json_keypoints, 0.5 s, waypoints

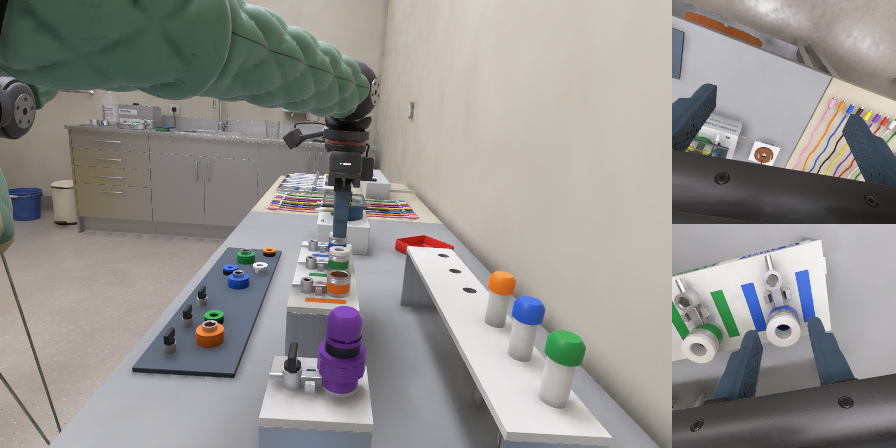R 804 -151 160, 0 0 -100, 13 99 0, 40. L 557 416 368, 0 0 -100, 0 100 0, 110. Base. Camera 701 -782 335, 15 95 -26, 99 -13 7
{"right": {"points": [803.9, -151.2, 279.7, 800.2, -181.4, 159.7, 807.8, -121.4, 159.6]}, "left": {"points": [557.5, 416.3, 487.8, 557.3, 481.2, 367.7, 557.3, 351.2, 367.8]}, "base": [0.0, 0.0, 0.000]}

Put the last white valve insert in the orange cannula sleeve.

{"right": {"points": [785.6, -129.8, 294.0, 781.7, -161.3, 174.1, 789.8, -98.5, 174.0]}, "left": {"points": [556.9, 416.4, 487.8, 556.7, 481.3, 367.8, 556.7, 351.3, 367.9]}}
